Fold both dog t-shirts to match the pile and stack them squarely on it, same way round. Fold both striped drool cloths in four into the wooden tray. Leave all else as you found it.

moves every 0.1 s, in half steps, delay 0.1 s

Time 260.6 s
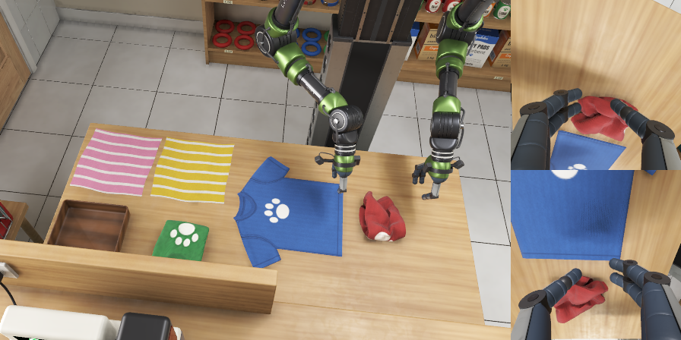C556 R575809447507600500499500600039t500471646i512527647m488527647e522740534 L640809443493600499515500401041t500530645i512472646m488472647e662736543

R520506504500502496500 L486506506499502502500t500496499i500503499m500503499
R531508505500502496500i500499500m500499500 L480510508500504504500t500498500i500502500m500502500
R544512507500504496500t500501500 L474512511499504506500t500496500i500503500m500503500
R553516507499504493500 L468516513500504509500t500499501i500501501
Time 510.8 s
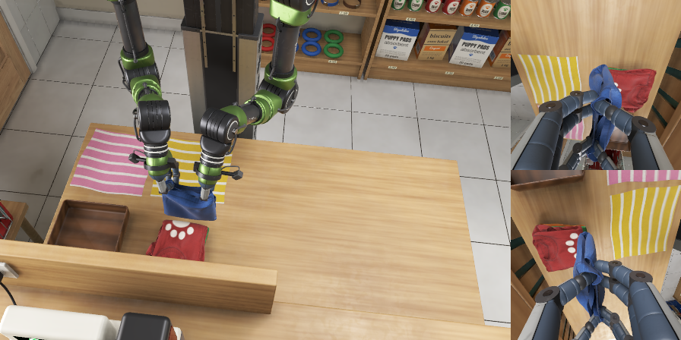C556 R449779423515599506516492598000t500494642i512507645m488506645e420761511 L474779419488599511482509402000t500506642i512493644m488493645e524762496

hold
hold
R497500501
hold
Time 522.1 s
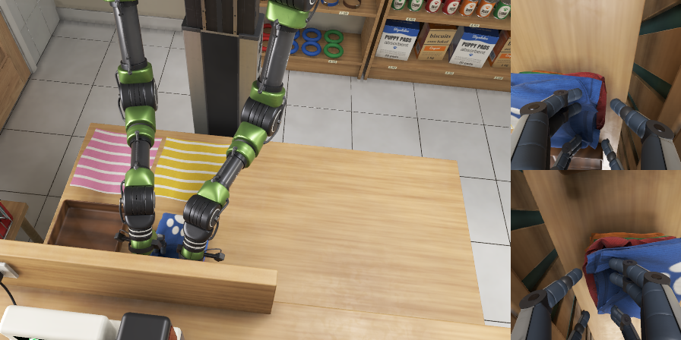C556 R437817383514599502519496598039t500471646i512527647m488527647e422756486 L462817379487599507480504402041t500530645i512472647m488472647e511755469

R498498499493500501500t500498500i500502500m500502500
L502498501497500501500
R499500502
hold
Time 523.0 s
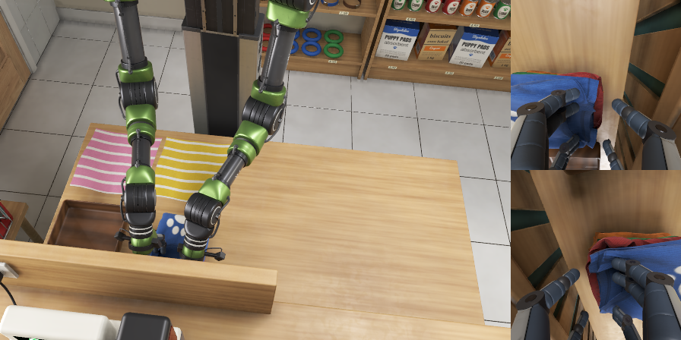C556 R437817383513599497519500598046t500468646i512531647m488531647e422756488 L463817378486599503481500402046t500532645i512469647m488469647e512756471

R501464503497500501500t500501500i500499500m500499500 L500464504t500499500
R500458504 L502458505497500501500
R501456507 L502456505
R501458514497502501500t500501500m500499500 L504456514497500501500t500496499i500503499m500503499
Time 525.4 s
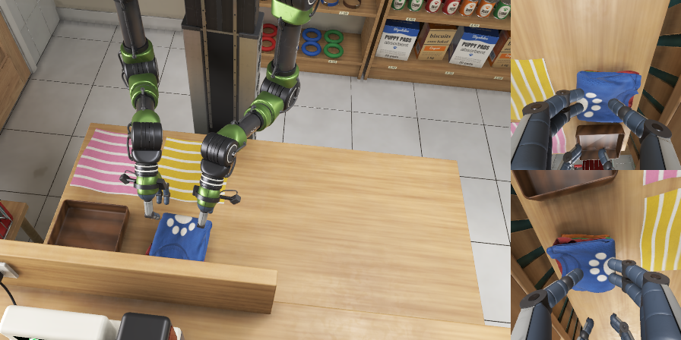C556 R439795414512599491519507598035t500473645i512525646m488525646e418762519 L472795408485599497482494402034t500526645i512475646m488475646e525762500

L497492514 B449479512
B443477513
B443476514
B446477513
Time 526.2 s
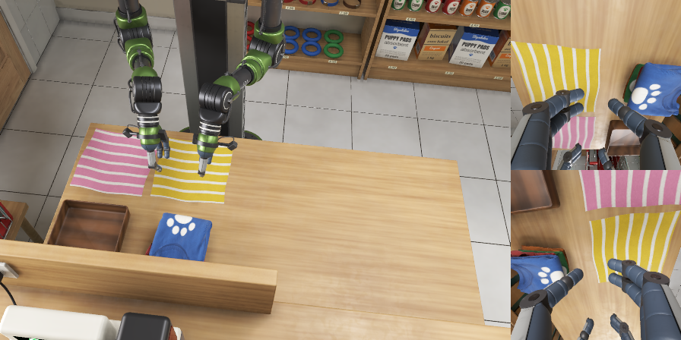C556 R436794455513599491513508599035t500473645i512525646m488525646e408762556 L469794451486599495488493401034t500526645i512475646m488475646e517762543

hold
R504504493502500501500
hold
hold
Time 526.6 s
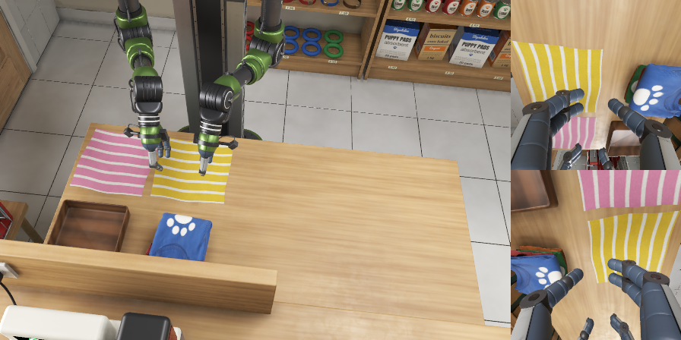C556 R436795454513599491513507599035t500473645i512525646m488525646e408762557 L469795450486599495489494401034t500526645i512475646m488475646e516762546

hold
hold
hold
hold
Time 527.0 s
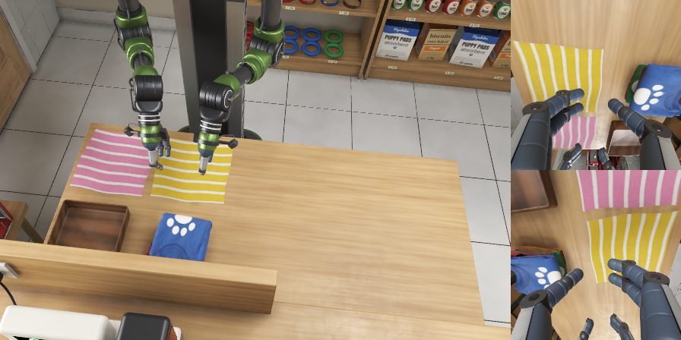C556 R436794455513599491513507599035t500473645i512525646m488525646e408762558 L469794451486599495489493401034t500526645i512475646m488475646e516762546

hold
hold
hold
hold
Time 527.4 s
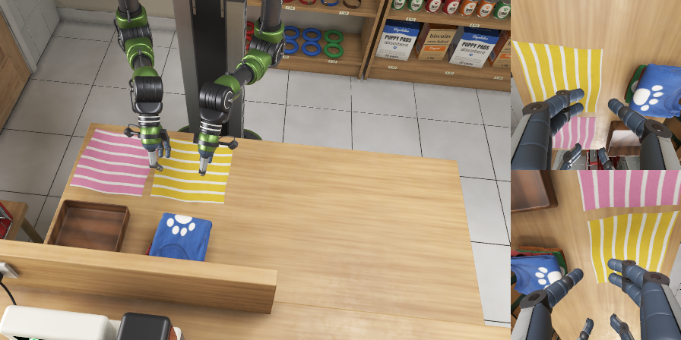C556 R436795454513599491513507599035t500473645i512525646m488525646e408762557 L469795451486599495489494401034t500526645i512475646m488475646e516762546

R500500504t500501500 L500500504
R499504506t500504499i500497499m500497499 L502504505
R497512510502500501500t500502500i500499500m500499500 L504512509501500498500
R497518514t500505499i500496500m500496500 L507518513
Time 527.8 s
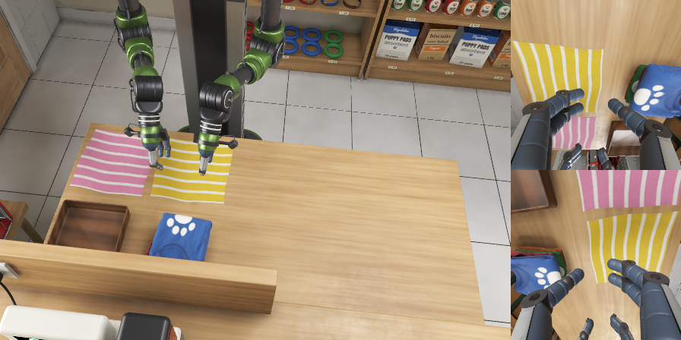C556 R436795455513599491513507599032t500475645i512524646m488524646e408762558 L469795451486599495489493401034t500526645i512475646m488475646e516762546

R496524520503500504500t500499501i500501501m500501501 L510524519502500496500t500497499i500503499m500503499
R494530524503500504500t500499501 L512530524502500496500t500499500i500501500m500501500
R493536530504498505500 L515536528503500495500t500496499i500503499m500503499
R492542532504498505500i500499500m500500501 L515542531503500495500t500500501i500500501m500500501
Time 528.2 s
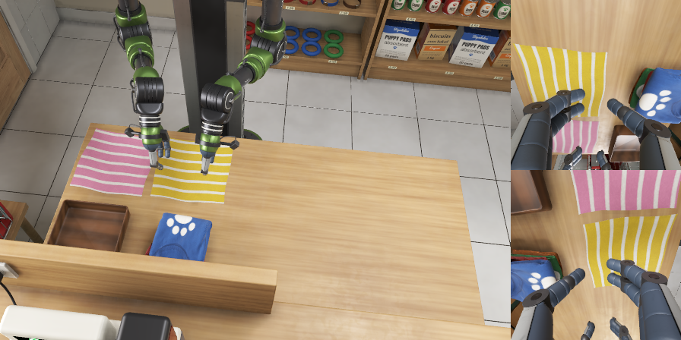C556 R435799458511599493513506599031t500476646i512524647m488524647e407762560 L471799454487599496489495401031t500525645i512476646m488476646e517762548

R492546537504498505500i500499500m500499500 L516546533503500495500t500497500i500503500m500503500
R492548537504500505500t500502500 L516548533504500493500t500502501i500499501m500499501
R491550538504500505500t500501500 L517550536504500493500t500500501i500500501m500499500
R490552540506500505500i500499500m500499500 L519552537504500493500i500499500m500499500
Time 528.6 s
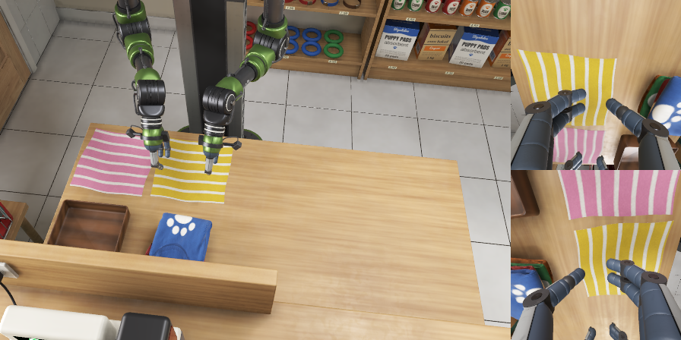C556 R434806463509600495512504599030t500476646i512523647m488523647e406762564 L473806458490600498488497401029t500524645i512477647m488477647e520762553

R489554542506498505500 L521554538504500493500
R489554542506498505500m500499500 L520554540504498493500t500499500i500501500m500501500
R489554542503498506500 L520554540504498493500i500501500
R490552540503500506500t500502500i500499500m500499500 L519552537t500498499
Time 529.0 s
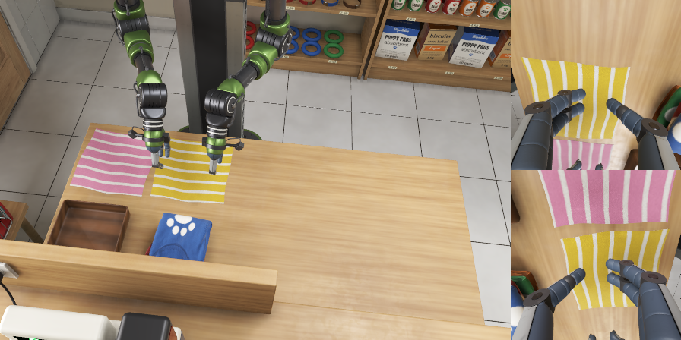C556 R433814469506600499511501599029t500476646i512522647m488523647e404761569 L476814464494600500489499401029t500524646i512477647m488477646e522761557

R491548538504500505500t500501500 L517550536503500495500t500499500i500501500m500501500
R492546537504500505500 L516548533503500495500
R492542532504500505500 L515544531503500495500
R493540530504500505500m500499500 L515540528503500495500i500501500m500501500
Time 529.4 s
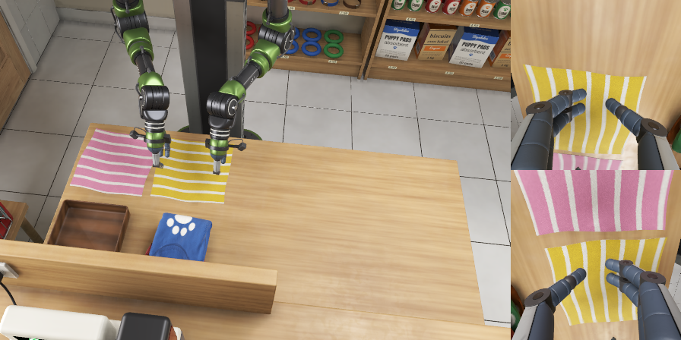C556 R431822474503600501511499599027t500477646i512522647m488522647e403761572 L479822469497600502489501401028t500523646i512478647m488478646e524761561

R493534526 L512534524503500495500
R495528522503500504500 L511528522
R495520518 L509520518
R497514514 L507514513501500498500
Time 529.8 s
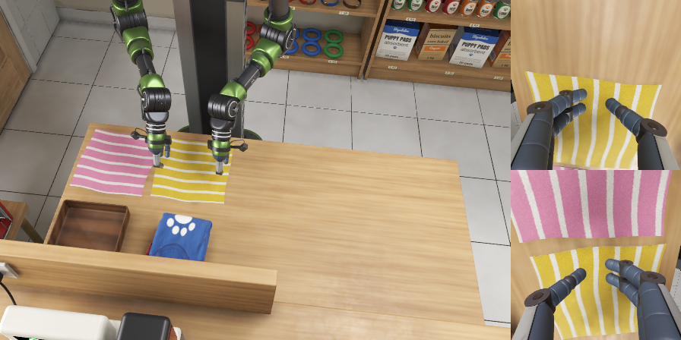C556 R430827478501600503511497599027t500477646i512522647m488521647e402760575 L481827473500600503489503401027t500523646i512479647m488479646e526760562

R498508508
hold
hold
L499500502
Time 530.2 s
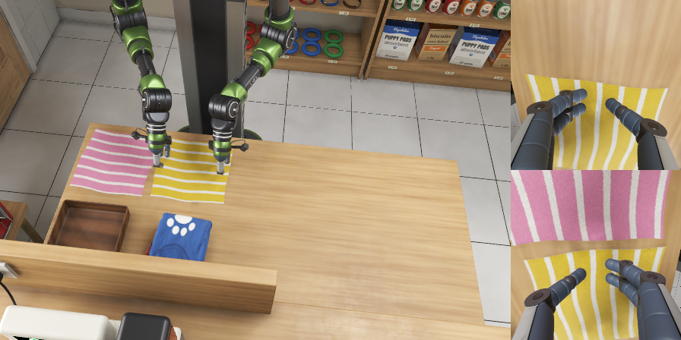C556 R430829479500600503511497599027t500477646i512522647m488521647e401760575 L481829474500600503489503401027t500523646i512479647m488479646e526760563

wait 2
R501500503 L499502502
R501504503 L500504500
R499508502 L500508500
R500512500 L500512500
R500516500 L502516501
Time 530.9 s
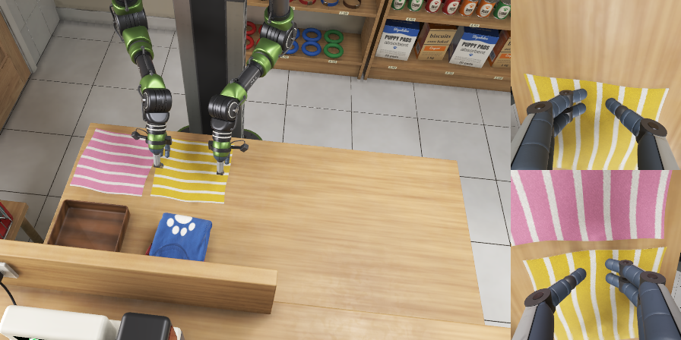C556 R430829479500600503511497599027t500477646i512522647m488521647e401760575 L481829474500600503489503401027t500523646i512479647m488479646e526760563

R500518500 L502518501
R500520500 L500520500
R498520499 L500520500
R499520497 L500520500
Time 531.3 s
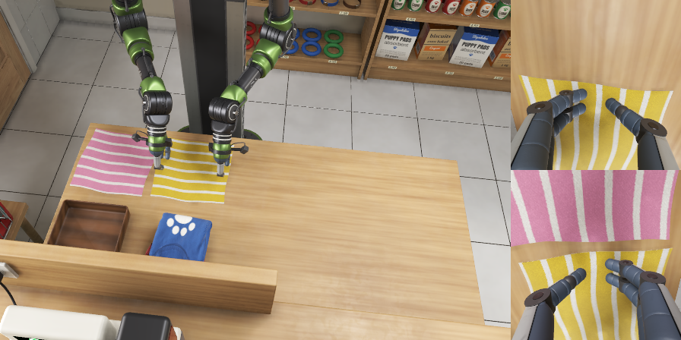C556 R430832479501600503511497599027t500477646i512522647m488521647e402760575 L481832474500600503489504401027t500523646i512479647m488479646e526760563

R499518497 L500518500
R501514498 L500514500
R500510500 L500510500
hold
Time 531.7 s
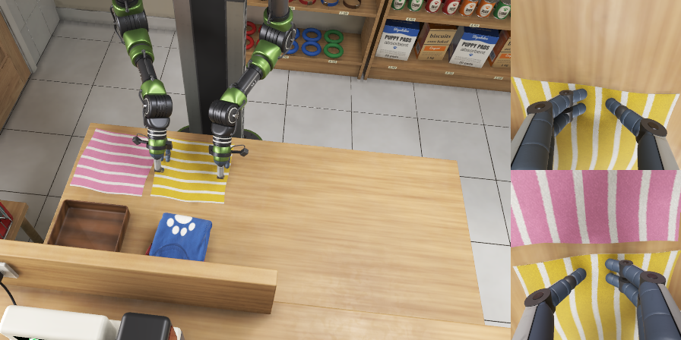C556 R429835479500600503511497599027t500477646i512522647m488521647e402760574 L481835473501600504489504401027t500523646i512479647m488479646e525760562

hold
R501502503 Lt500501500
hold
hold
R501504503 L501506503
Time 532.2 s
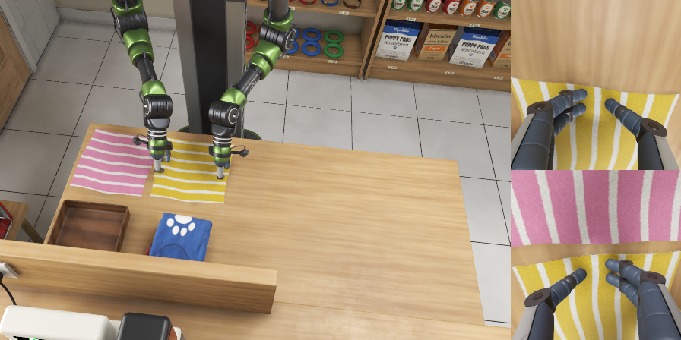C556 R429835479500600503511497599027t500478645i512522647m488521647e402760574 L481835473500600503489503401025t500521645i512479647m488479646e525760562

R501506503t500505499i500497499m500496499 Lt500496499i500503499m500503499
Rt500511496i500492497m500491497 L501508503t500498500i500503500m500503500
R501506503t500518493i500486495m500486495 Lt500495499i500504499m500504499
Rt500518492i500485495m500486495 Lt500488496i500510497m500509497
Rt500512495i500489497m500490497 Lt500481492i500516494m500515494
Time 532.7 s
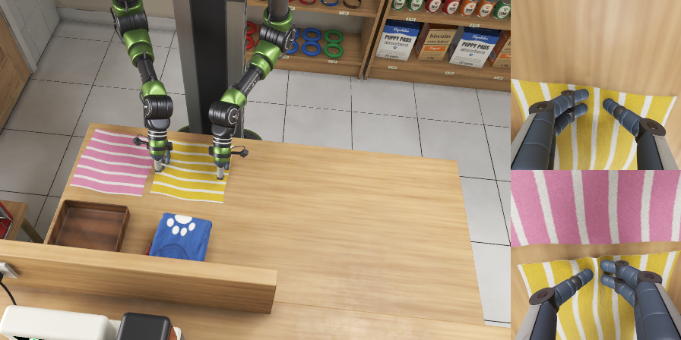C556 R430836479500600503511497599004t500491641i512512643m488511643e402760574 L481836473500600503489503401018t500518644i512482646m488482646e525760562

Rt500504500i500496500m500496500 Lt500485494m500513496
Rt500500501i500499501m500499501 L499500502t500494498i500506499m500506499
Rt500499502i500501501m500501501 Lt500500502i500502501m500501501
Rt500498501i500501501m500501501 Lt500501502i500501501m500500501
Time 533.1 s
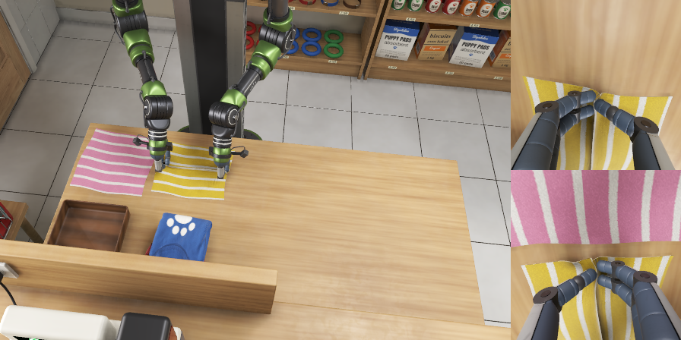C556 R430836479500600503511497599000t500492641i512510644m488509644e402760574 L481836473500600503489503401000t500507640i512491643m488491643e525760562

Rt500495503i500503502m500503502 Lt500504503i500497502m500497502
Rt500493503i500505503m500506503 Lt500509504i500494503m500494503
R499502502t500494503i500506503m500506503 Lt500510504i500492503
Rt500498501i500502501m500502501 L501504503t500504502i500497501m500498501
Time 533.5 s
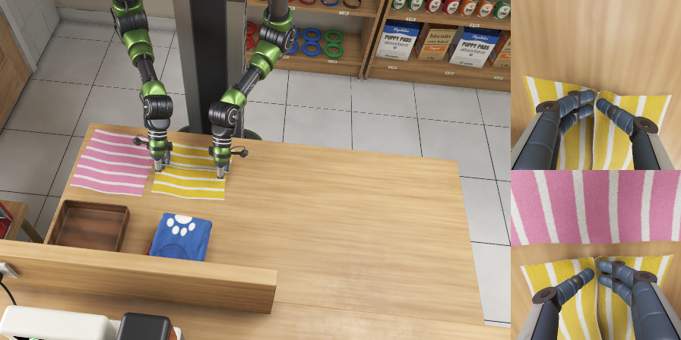C556 R430836479501600503511497599006t500488644i512511645m488511645e402760573 L481836473500600503489503401005t500510643i512489645m488488645e525760561

Rt500506498i500496499m500495499 Lt500497499i500503499m500503499
Rt500512495i500491497m500490496 Lt500492497i500508497m500507497
Rt500512495 Lt500490496i500509497m500509497
Rt500512494i500490496m500490496 Lt500488494i500511496m500511496
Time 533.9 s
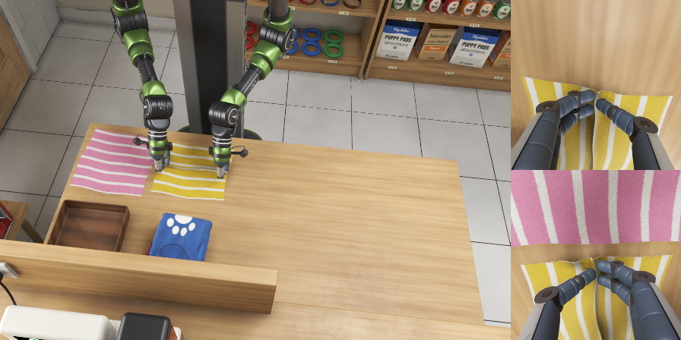C556 R430836479501600503511497599000t500492643i512509644m488508645e402760574 L481836473500600503489503401000t500507642i512491644m488491644e525760561

Lt500488494i500511496m500510496
Rt500513494i500489496m500489496 Lt500487494m500510496
R500504500t500514493m500488495 Li500511496
Lm500510496
Ri500488495 Lt500487493
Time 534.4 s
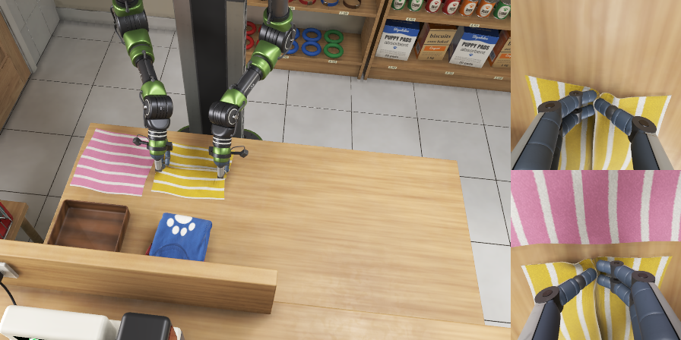C556 R430836479501600503511497599000t500492643i512509644m488508645e402760573 L481836473500600503489503401000t500507642i512493644m488493644e525760561

Li500511495m500511495
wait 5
R501498503 L501498503
R501492503 L503492504
R502482505 L503480506t500487494
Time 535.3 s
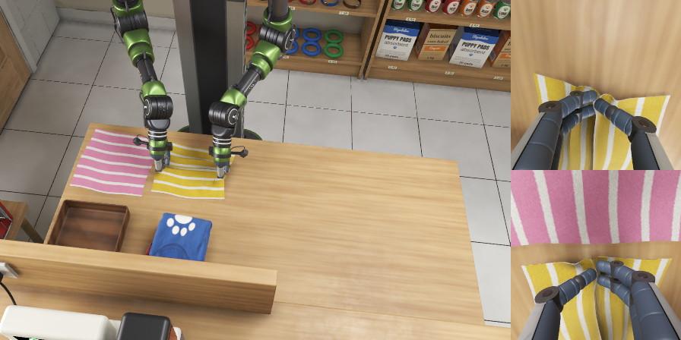C556 R430836479501600503511497599000t500492643i512509644m488508645e402760573 L481836473500600503489503401000t500506642i512494644m488493644e525760561

R503470508 L505468507
R506458510 L504458509
R505454512 L505454512
R505452512 L505454512i500511496
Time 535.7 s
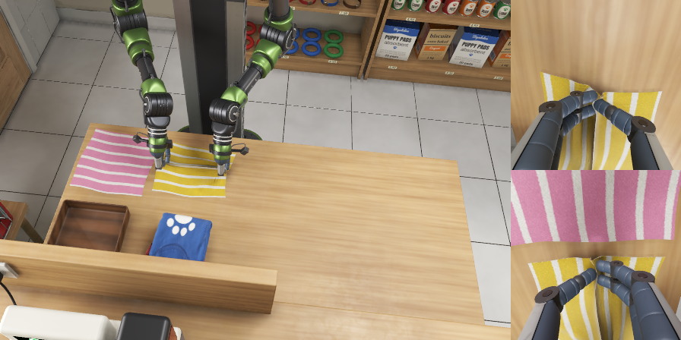C556 R430833479501600503511497599000t500492643i512509645m488508645e401760575 L482833474500600503489503401000t500506642i512494644m488493644e526760563

R505456512 L506456510
R504462509 L505464507
R503472506 L503472506t500487493i500511495
hold
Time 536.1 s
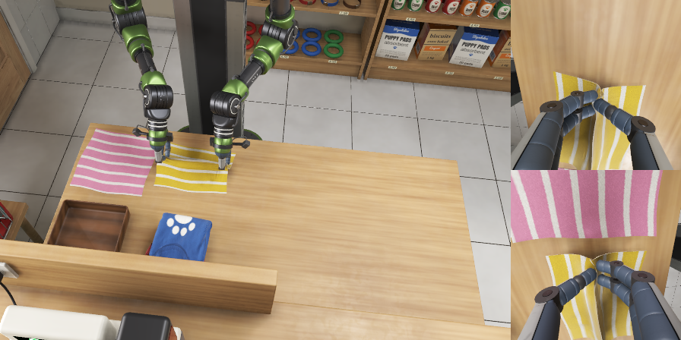C556 R431826481501600503511497599000t500492643i512509645m488508645e400760576 L482826475500600503489503401000t500506642i512494645m488493644e527760565

R501492503 L501490503
hold
hold
hold
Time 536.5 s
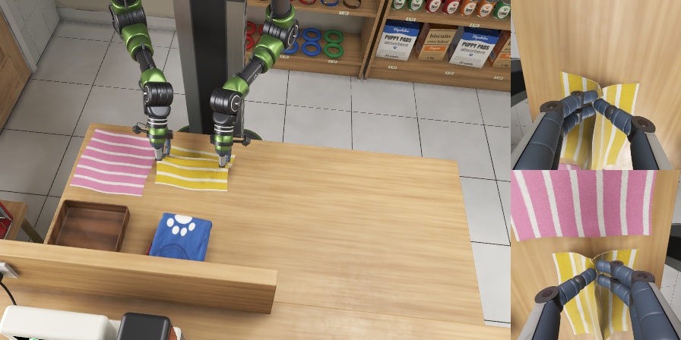C556 R431824481501600503511497599000t500492643i512509645m488508645e400760577 L483824476500600503489503401000t500506642i512494645m488493644e528759566

R501496503 L503496504
R503492506502500501500 L503492506
R505484512 L506484510
R508476515503500499500 L508476515503500499500
R512468520503500499500 L512468520
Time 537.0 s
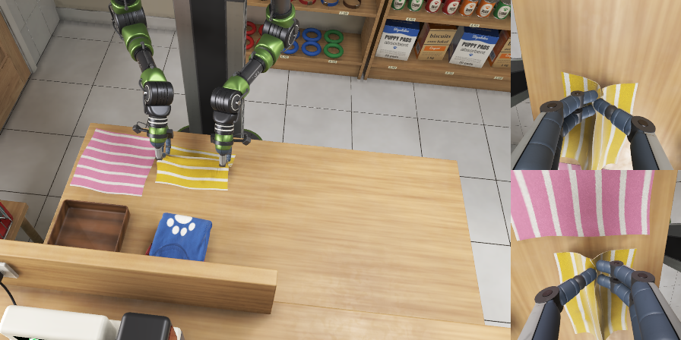C556 R431823482500600503511497599000t500492643i512509645m488508645e400760577 L483823476500600504489504401000t500506642i512494645m488493644e528759566

R515462524504500500500 L515464524504500500500
R516458526504500500500 L517458527504500500500
R516454529504500500500 L519456528504500500500
R516454529505500498500 L518452530505500498500
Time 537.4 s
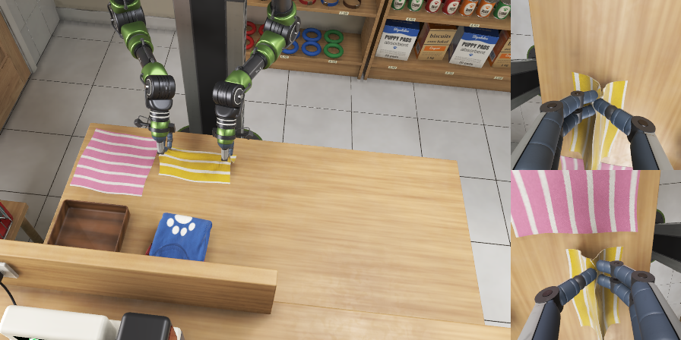C556 R433818485500600505511495599000t500492643i512509645m488508645e399759578 L485818479500600505489505401000t500506642i512494645m488493644e529759569

R518452530505500498500 L518452530
R516454529 L518454530505500498500
R517456527504500500500 L517456527
R514460525504500500500 L516460525504500500500
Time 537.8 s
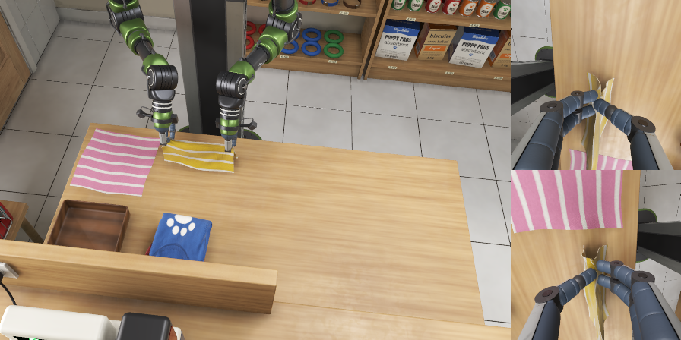C556 R436811489501600508511492599000t500492643i512509645m488508645e397759579 L488811484501600507489508401000t500506642i512494645m488493644e531757572

R513466523 L514466521504500500500
R509474518504500500500 L509474516
R507480513 L507482513
hold
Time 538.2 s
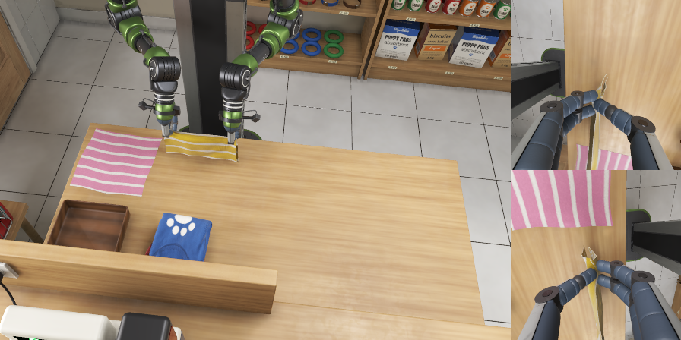C556 R438805493501600509511491599000t500492643i512509645m488508645e396759579 L490805487501600510489510401000t500506642i512494645m488493644e532757575

L503494504
hold
hold
hold
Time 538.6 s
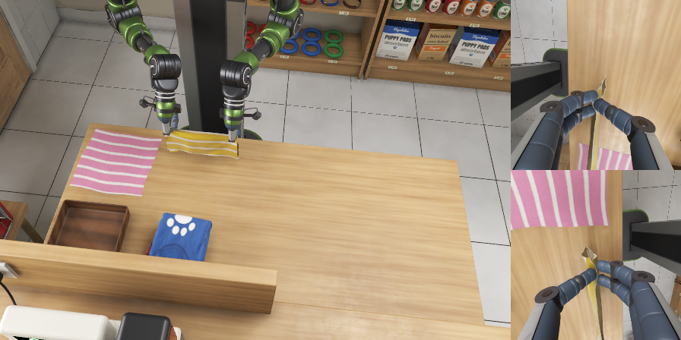C556 R439804493501599510511490599000t500492643i512509645m488508645e396759578 L490804488501599510489510401000t500506642i512494645m488493644e532756575

hold
hold
hold
R500500500
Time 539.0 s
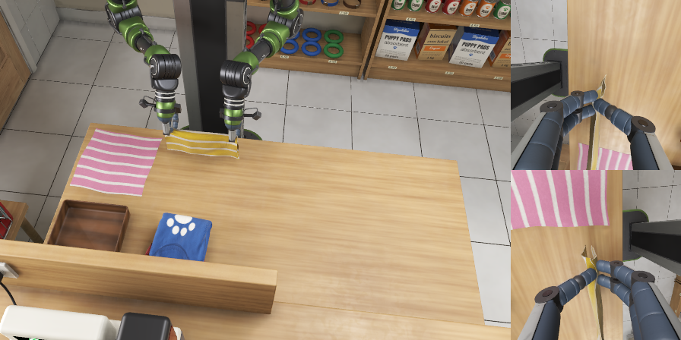C556 R439804493501599510511489599000t500492643i512509645m488508645e396759578 L490804488501599510489510401000t500506642i512494645m488493644e532756575

hold
hold
hold
hold
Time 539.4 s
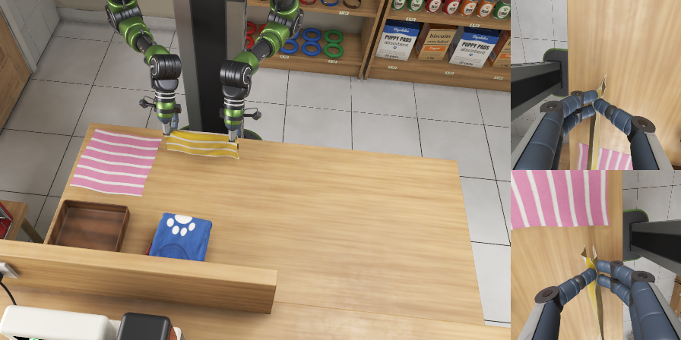C556 R439804493501599510511489599000t500492643i512509645m488508645e396759578 L490804488501599510489510401000t500506642i512494645m488493644e532756575

hold
hold
hold
hold
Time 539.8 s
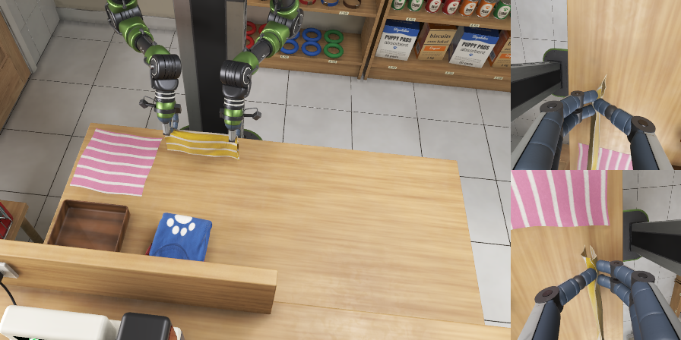C556 R439804493501599510511490599000t500492643i512509645m488508645e396759578 L490804488501599510489510401000t500506642i512494645m488493644e532756575

hold
hold
hold
hold
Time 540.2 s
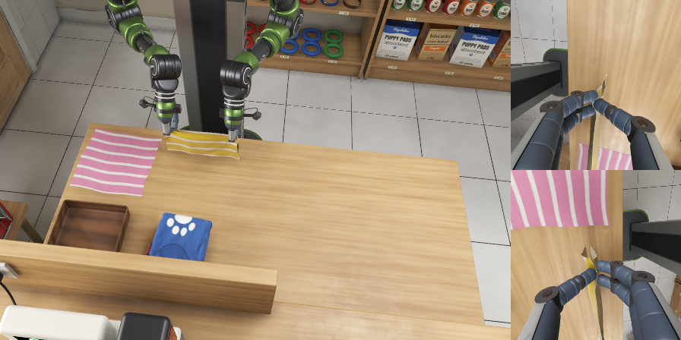C556 R439804493501599510511490599000t500492643i512509645m488508645e396759578 L490804488501599510489510401000t500506642i512494645m488493644e532756575

hold
hold
hold
hold
hold
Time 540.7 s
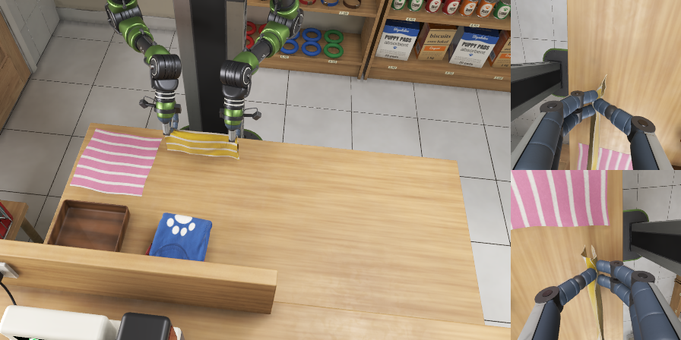C556 R439804493501599510511490599000t500492643i512509645m488508645e396759578 L490804488501599510489510401000t500506642i512494645m488493644e532756575

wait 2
R498502499 L500502500501500498500
R497506496503500499500 L499506497503500499500
R498512490505500498500 L498512490505500498500
R499518486507500499500 L499516486507500499500
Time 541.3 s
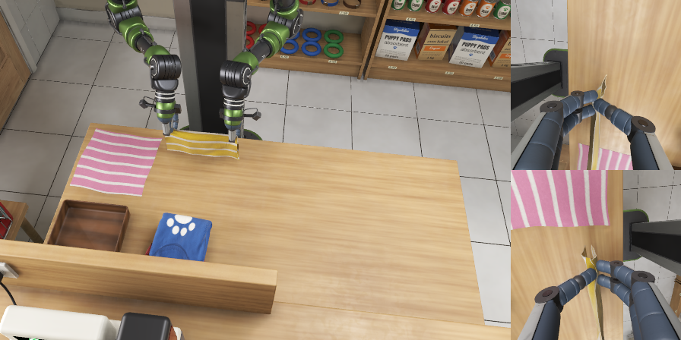C556 R438804493501599511511489599000t500492643i512509645m488508645e396759578 L490804488501599511489511401000t500506642i512494645m488493644e532757575

R497522480510500498500 L498522478510500498500
R496524478512500499500 L497524476512500499500
R497526476512500499500 L497526476512500499500
R498524474512500499500 L497522476512500499500
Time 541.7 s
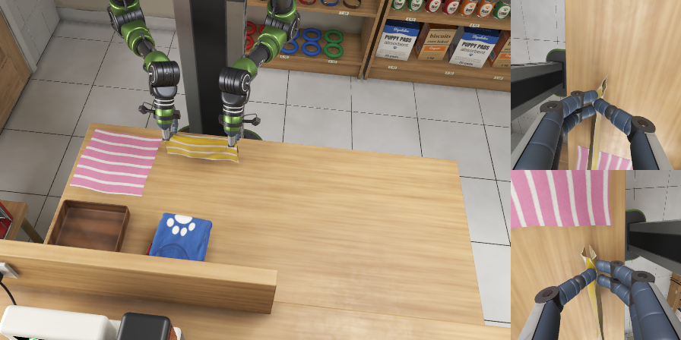C556 R438807491502599515511484598000t500492643i512509645m488508645e399760575 L490807485502599515489515402000t500506642i512494645m488493644e529758571

R497520476512500499500 L498520474512500499500
R497516476510500498500 L498516474510500498500
R495514475510500498500 L498514474510500498500
R496512473510500498500 L498512474510500498500
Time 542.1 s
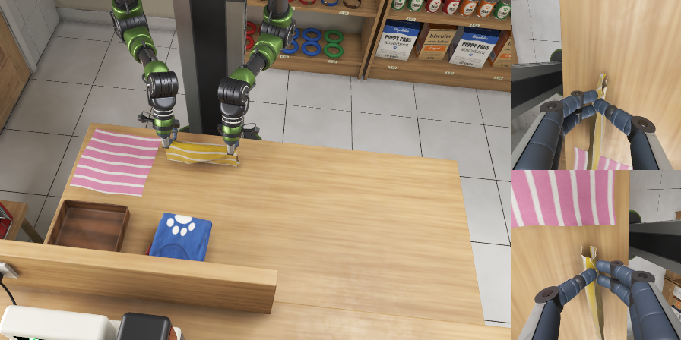C556 R438811487502598522511478597000t500492643i512509645m488508645e403761570 L490811481502598522489522403000t500506642i512494645m488493644e525760565

R497512471512500499500 L497512471510500498500
R497512471512500499500 L497512471513500498500
R496514469512500499500 L497514471513500498500
R495514470512500499500 L496514469512500499500
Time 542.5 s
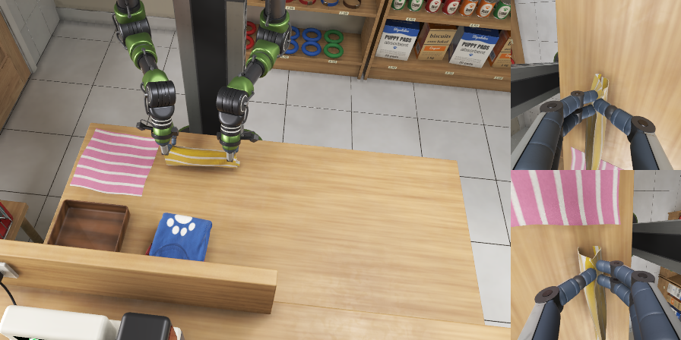C556 R437813482503596527510472596000t500492643i512509645m488508645e406762564 L489813477503596527490527404000t500506642i512494645m488493644e521761559

R494516468513500498500 L496516469512500499500
R495518466513500498500 L495518466512500499500
R495522463513500498500 L496522464514500499500
R495526461514500499500 L495526461514500499500
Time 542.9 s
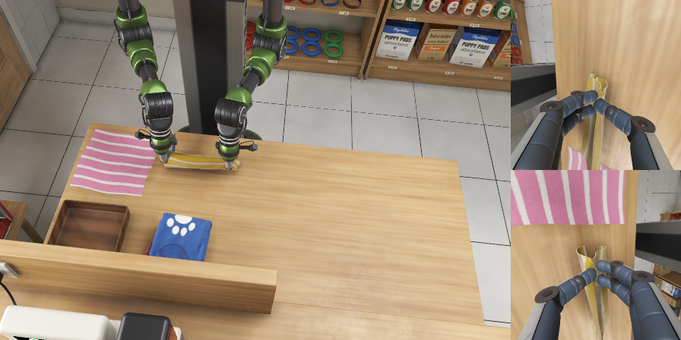C556 R437815477504594534510466593000t500492643i512509645m488508645e408762557 L489815472504594534490534406000t500506642i512494645m488493644e518762551

R495528461514500499500 L495528461515500497500
R495530461514500499500 L495530461514500499500
R496530464514500499500 L496530464514500499500
R495530466513500498500 L497530467514500499500
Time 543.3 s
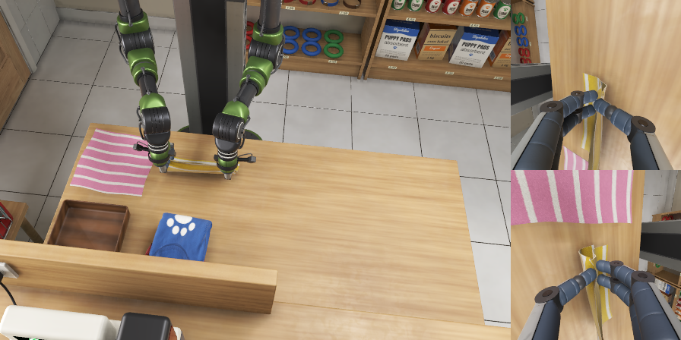C556 R436820471504591541510458590000t500492643i512509645m488508645e411761547 L488819466505591541490541410000t500506642i512494645m488493644e515761541

R496530469513500498500 L498528470513500498500
R497530471512500499500 L497530471513500498500
R496530473512500499500 L497530471512500499500
R498532474512500499500 L496532473512500499500
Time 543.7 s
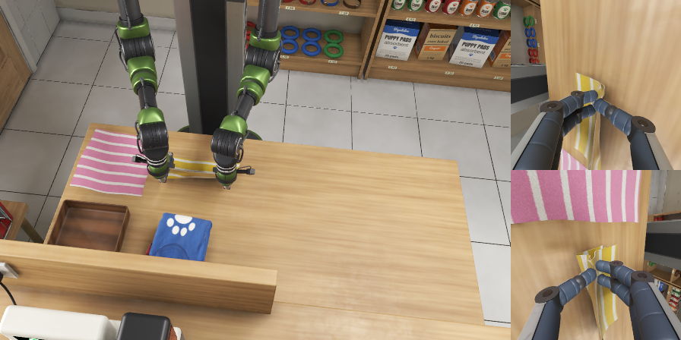C556 R436824466505588548509452587000t500493642i512508644m488508645e413759538 L488824461505587548491548413000t500506642i512494645m488493644e512760532

R497532476513500498500 L498532474512500499500
R497532476513500498500 L497532476512500499500
R498528478512500499500 L498528478510500498500
R496524482510500498500 L498526483510500498500
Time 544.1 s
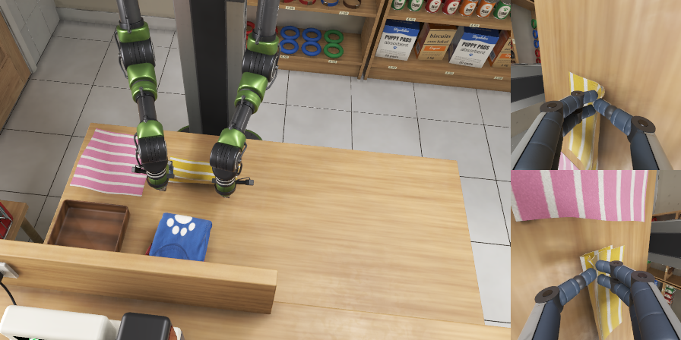C556 R435829462506584554509446583000t500493642i512508644m488508645e414757530 L487829457506584554491554417000t500506642i512494645m488493644e510758523

R498518487507500499500 L498520487
R497514492 L500514491505500498500
L500506496
hold
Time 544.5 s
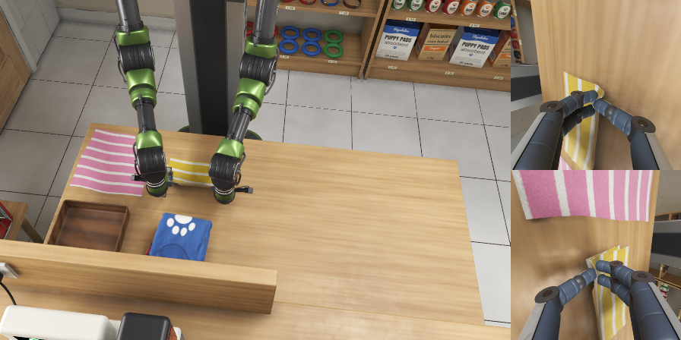C556 R435833460506581558509442581000t500493642i512508644m488508645e415754523 L487833454506581558491558419000t500506642i512494645m488493644e508756517

R500500500
hold
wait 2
R501494503 L501496503497500501500
R500488504496500500500 L500490504495500502500
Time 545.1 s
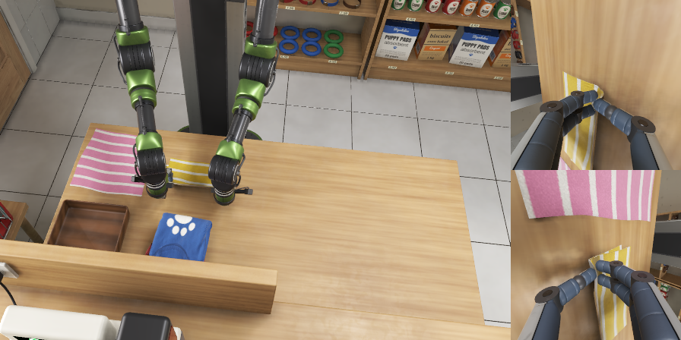C556 R435834459506581558509442581000t500493642i512508644m488508645e415754522 L487833454507581558492559420000t500506642i512494645m488493644e508756516

R500480504491500500500 L500480504490500502500
R499470506486500501500 L501470507487500502500
R500460509483500502500 L501460507483500502500
R501452512478500502500 L502452510478500502500
